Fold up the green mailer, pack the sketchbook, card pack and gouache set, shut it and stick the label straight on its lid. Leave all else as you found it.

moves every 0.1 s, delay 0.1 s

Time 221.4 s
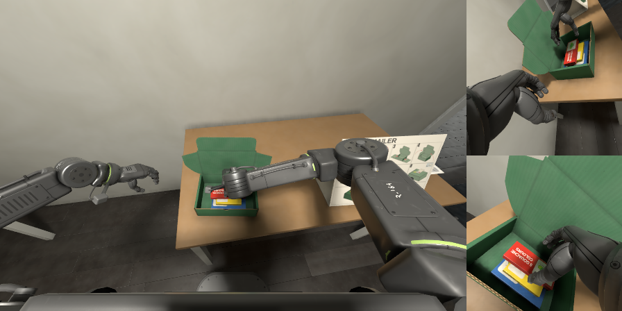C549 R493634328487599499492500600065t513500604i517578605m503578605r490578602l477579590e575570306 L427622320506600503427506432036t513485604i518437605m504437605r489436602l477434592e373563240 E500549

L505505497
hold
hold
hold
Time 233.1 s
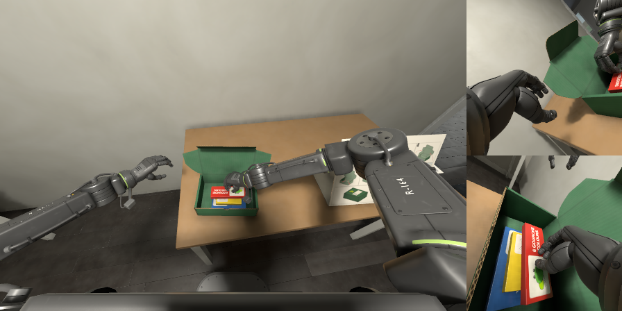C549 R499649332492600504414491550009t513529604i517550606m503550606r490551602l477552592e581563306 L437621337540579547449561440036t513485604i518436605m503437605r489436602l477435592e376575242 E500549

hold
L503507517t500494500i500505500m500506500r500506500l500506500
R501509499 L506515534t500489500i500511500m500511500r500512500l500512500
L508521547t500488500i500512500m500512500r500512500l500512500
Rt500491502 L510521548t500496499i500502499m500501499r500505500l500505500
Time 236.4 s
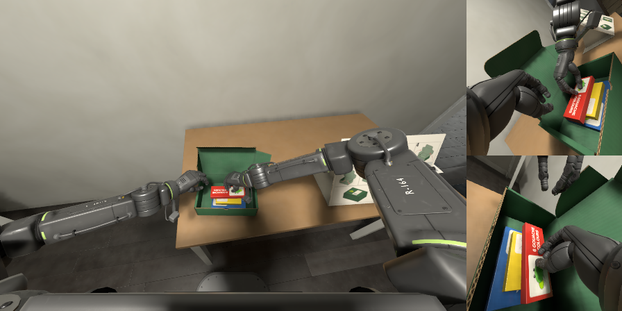C549 R499649332492600504414491550008t513529604i517550606m503550606r490551602l477552592e581563306 L472630326533588534438548437010t513472604i518448606m503450605r489450602l477448592e382580260 E500549

R501509499
hold
R502499496502502502500
R505478489505504505500
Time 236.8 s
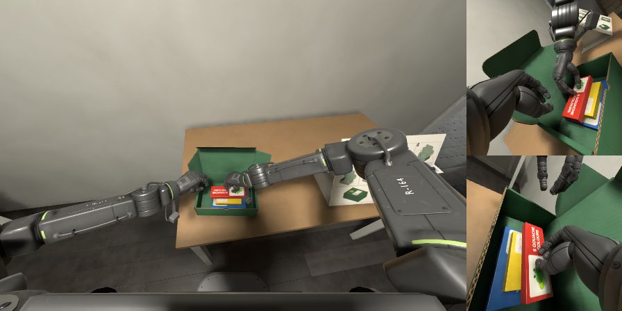C549 R499649332492600504414491550009t513529603i517550606m503550606r490551602l477552592e581563306 L473630325533588533438547437009t513471604i518450606m503450605r489450602l477448592e382579260 E500549

R509460484507507508500 L507502501498502502500
R515451483509507510500t500501501 L520506504496505506500
R524457484509508510500t500507500e547503470 L531511507493508510500
R537468487508507510500t500508499 L535516510491510513500
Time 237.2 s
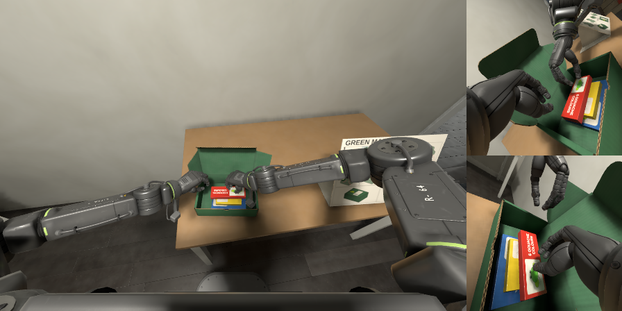C549 R501639328486598511418482554017t513521606i517550606m503550606r490551602l477552592e592565299 L475631325532590531436544438009t513472604i518450606m503450605r489450602l477448592e384579263 E500549

R550477489508508511500 L534520512489511514500
R560482490509508511500 L530524513489511514500
R566484491509509512500 L527527513489511514500
R567485496510509512500 L523530513490511514500
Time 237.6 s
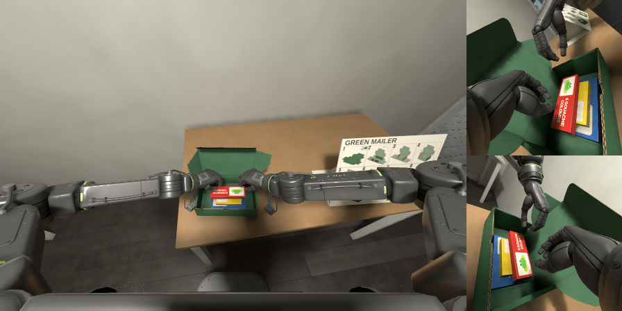C549 R515630324475594522426467559009t513528605i517550606m503550606r490551602l477552592e610568284 L486638329521596517423527442009t513472604i518450606m503450605r489450602l477448592e394575281 E500549

R566486505510509512500 L516528512492510512500
R562487518510509511500 L508521508495506508500
R556488527509508510500 L503514504
R547489529508507509500 L500509500
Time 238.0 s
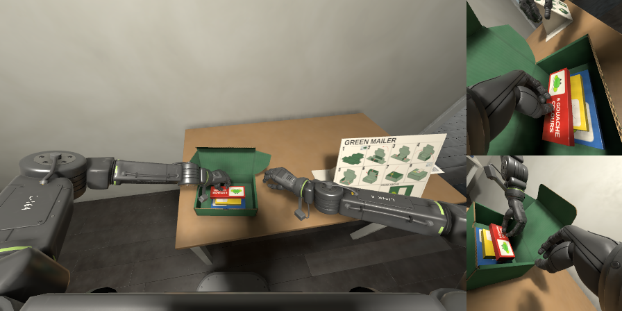C549 R536625327465587536438450561009t513528605i517550606m503550606r490551602l477552592e624569260 L491647333508600505414510450009t513472604i518450606m503450605r489450602l477448592e406569296 E500549

R541491529508506508500 L499506499
R533494522506506506500 L499505499e502501501
R523498514 L499507499e503503501
R511499506 L500508499e503504501
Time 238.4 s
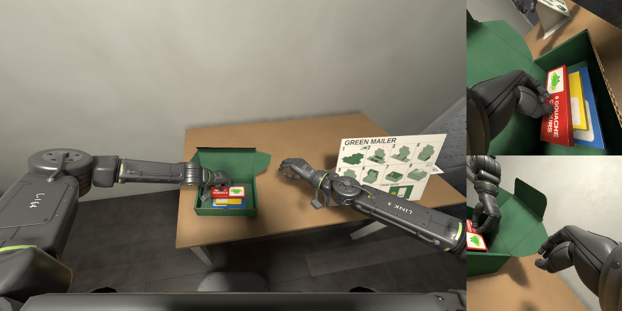C549 R550621337460580545448439560009t513528605i517550606m503550606r490551602l477552592e625578249 L492649334507600504414509450008t513470604i518450606m503450605r489450602l477448592e408570297 E500549

Le502505500
Lt500502501
hold
Lt500503502
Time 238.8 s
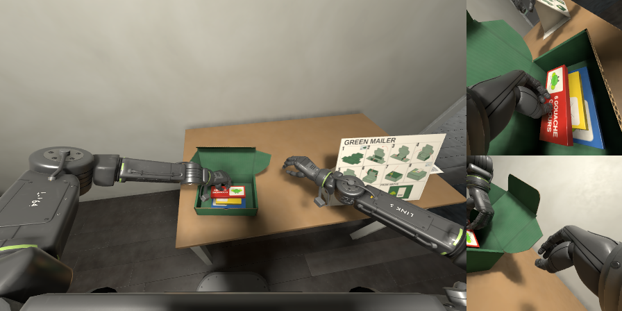C549 R553621339460579547450438560009t513528605i517550606m503550606r490551602l477552592e624580247 L492649334507600504414508450008t512470604i518450606m503450605r489450602l477448592e409569298 E500549

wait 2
Lt500503501
R499500501 Lt501504501
hold
R499500501
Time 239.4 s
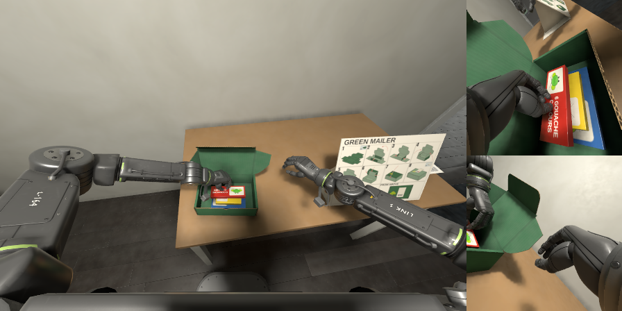C549 R553621339460578547450438560009t513528605i517550606m503550606r490551602l477552592e624580248 L492649334507600504414508450008t512470604i518450606m503450605r489450602l477448592e409569298 E500549

hold
Lt501504501
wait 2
R497508515 L499509499t501505502
R495516530
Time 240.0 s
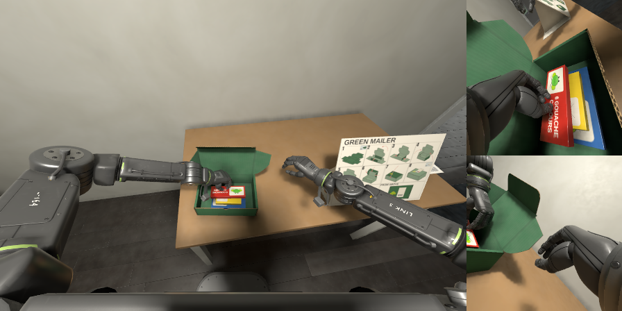C549 R553621339460578547450438560009t513528605i517550606m503550606r490551602l477552592e624580248 L492649334507600504414508450009t513471604i518450606m503450605r489450602l477448592e409569298 E500549

R492522541 L499510499
R490523541
R487520533
R484516524 L499510499
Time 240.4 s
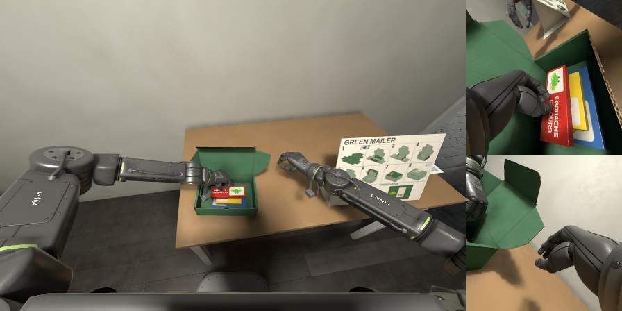C549 R551627350459578547450438560009t513528605i517550606m503550606r490551602l477552592e618587257 L492649334507600504414508450008t513470605i518450606m503450605r489450602l477448592e409569298 E500549

R476513516 Lt501506501
R470511509
R470507502
R477504496 Lt500507502
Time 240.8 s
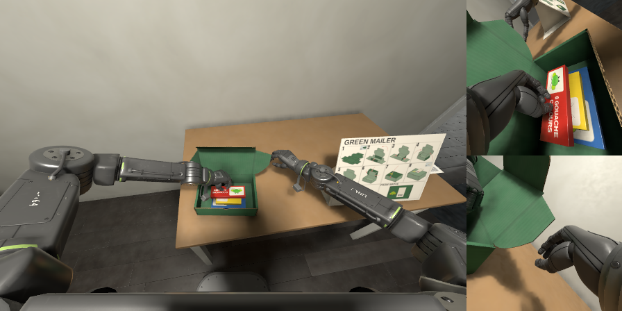C549 R543632357459578547450438560009t513528605i517550606m503550606r490551602l477552592e612592264 L492649334507600504414508450008t513471604i518450606m503450605r489450602l477448592e409569298 E500549

R485501488
R491500482
R491499478
R489497477i500500499
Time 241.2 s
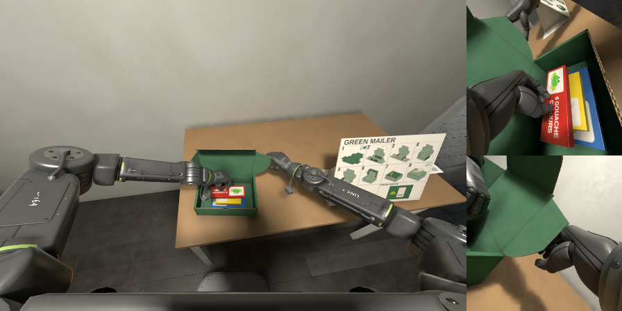C549 R537633354459578547450438560009t513528605i517550606m503550606r490551602l477552592e612591266 L492649334507600504414508450009t512472605i518450606m503450605r489450602l477448592e409569298 E500549

R484494477
R480491477e508482506
R481488478i501500500e507481508 Lt501506501
R482487479e506483508
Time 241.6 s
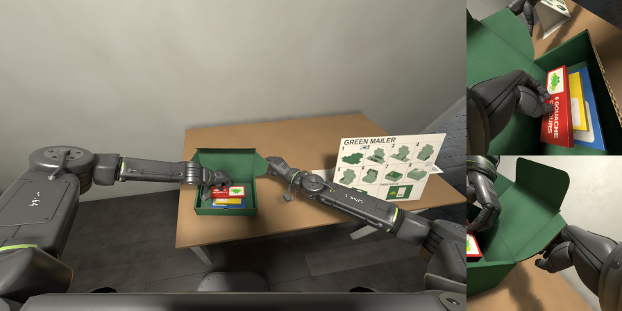C549 R533631346459578547450437560009t513529605i517550605m503550606r490551602l477552592e615588265 L492649334507600504414508450009t512471605i518450606m503450605r489450602l477448592e409569298 E500549

R482489483e502488509
R479491487
R477494492i500502501 Lt501507502
R476496495
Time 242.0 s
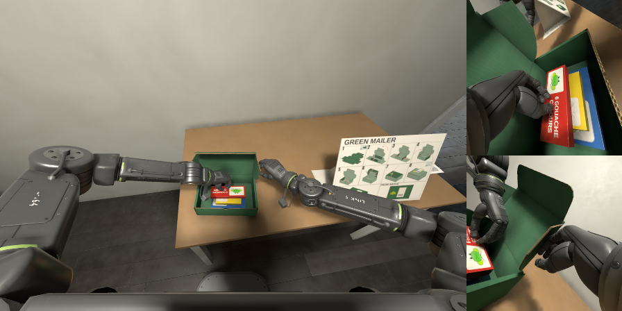C549 R527628340460578548450438561008t513529605i518548604m503550606r490551602l477552592e615583267 L492649334507600504414508450009t513471604i518450606m503450605r489450602l477448592e409569298 E500549

R483498498i500503502
R492499499i501504502
R507500501
R520500504i501504501
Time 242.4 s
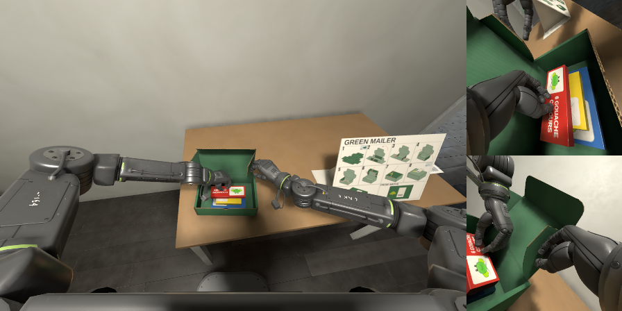C549 R522627339460578547450438560008t513529605i517548605m503550606r490551602l477552592e614584271 L492649334507600504414508450009t513471604i518450606m503450605r489450602l477448592e409569298 E500549

R527501510i500504500
R527500515500499500500
R519498517499493499500 Lt500508503
R511494515499487498500
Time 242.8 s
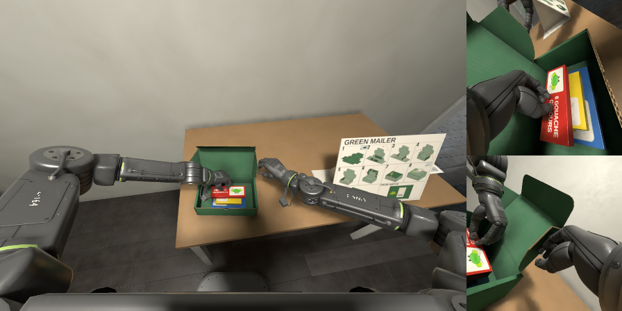C549 R529627342460578547450438560010t513529605i518551606m503550606r490551602l477552592e616583267 L492649334507600504414508450008t513471604i518450606m503450605r489450602l477448592e409569298 E500549

R506491513498482497500i500498500
R504489513498480497500 Lt500509502
R503490513498480497500
R503490513498480497500
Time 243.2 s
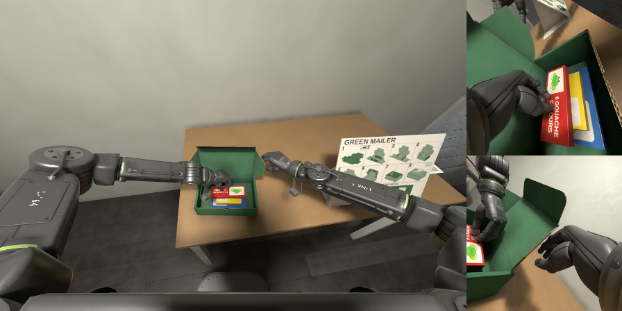C549 R532624347454580538438440551009t513529604i518551606m503550606r490551602l477552592e617580269 L492649334507600504414508450008t513470605i518450606m503450605r489450602l477448592e409569298 E500549

R502490513498479497500e490499517
R502489513498479497500e487499520
R502489513498479497500e485499522 Lt500509501
R502490512498481497500
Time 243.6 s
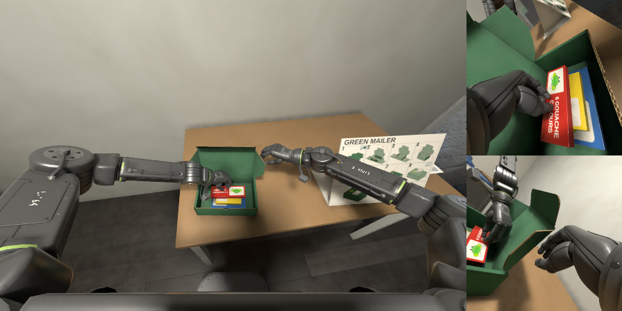C549 R533621350449583524425444535009t513529604i518550606m503550606r490551602l477552592e613579275 L492649334507600504414508450009t513471605i518450606m503450605r489450602l477448592e409569298 E500549

R501493508499487497500
R500496504499493498500
Lt500509501
hold
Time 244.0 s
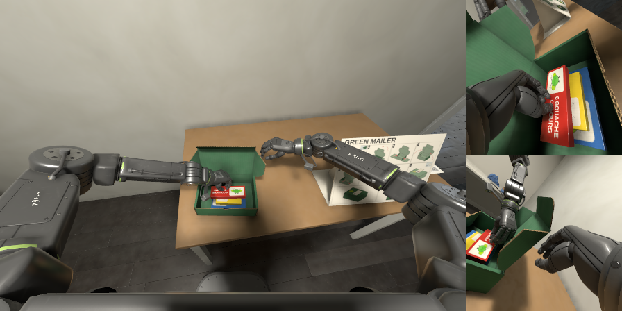C549 R534618353448584514419446522009t513529604i518550606m503550606r490551602l477552592e609578281 L492649334507600504414508450009t513471604i518450606m503450605r489450602l477448592e409569298 E500549

Lt500510502
hold
Le498515494
Le494525488
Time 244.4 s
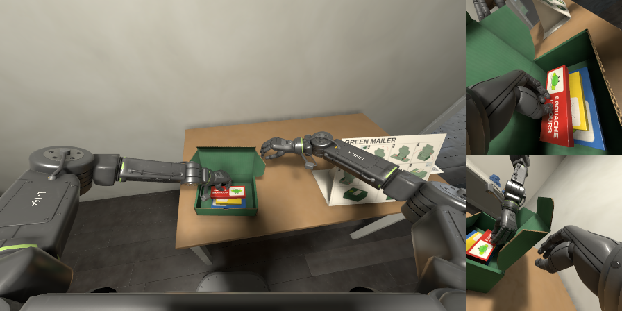C549 R534618353448585513418447522009t513529604i518550606m503550606r490551602l477552592e609578281 L492649334507600504414508450009t513471604i518450606m503450605r489450602l477448592e409569298 E500549

Le491536481
Le492543476
Le494547472
Lt501508502e497548470
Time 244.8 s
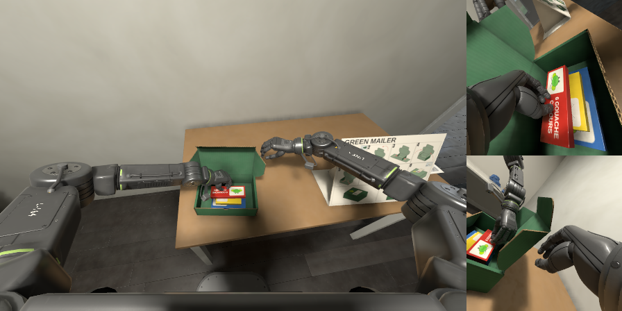C549 R534618353448585513418447522009t513529604i518550606m503550606r490551602l477552592e609578281 L492649334507600504414508450010t512472604i518450606m503450605r489450602l477448592e407577293 E500549

Le501548469
Lt501507502e505548468
Le510548467
Le515547466
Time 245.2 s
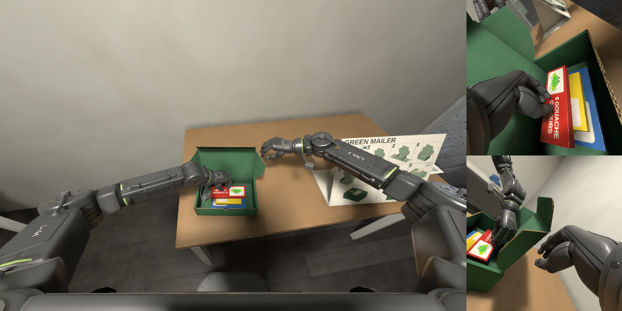C549 R534618353448585513418447522009t513529604i518550606m503550606r490551602l477552592e609578281 L492649334507600504413508451010t513472604i518450606m503450605r489450602l477448592e406591284 E500549

Le520546465
L497507497t501507502e522543464
L495492487502499498500e508529467
L493475475503498496500t501507502e491513470
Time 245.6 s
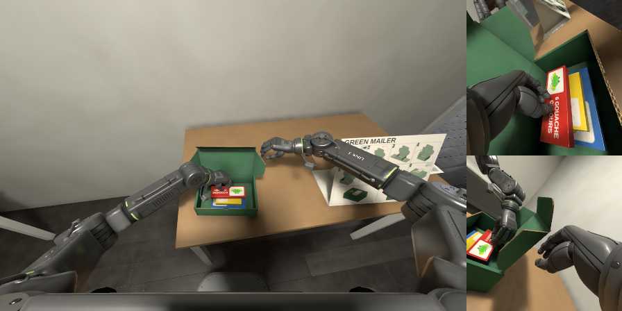C549 R534618353448585513418447522009t513529604i518550606m503550606r490551602l477552592e609578281 L492649333508600504413509451009t512471604i518450606m503450605r489450602l477448592e412606274 E500549

L489462469504498495500e477500474
L484458467504498495500t500496499
L473466468504498494500t499494498
L462476471503498494500
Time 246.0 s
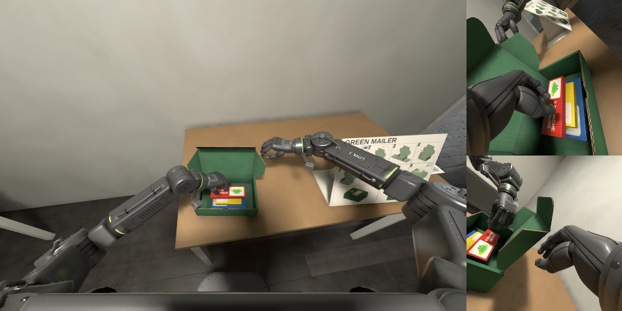C549 R534618352448585513418447522009t513529604i518550606m503550606r490551602l477552592e609578280 L489637323513599508415515449014t513476606i518450606m503450605r489450602l477448592e407608264 E500549

L451484473503499494500t499497499
L444488476503499494500
L440488483504501494500
L438486492503502494500
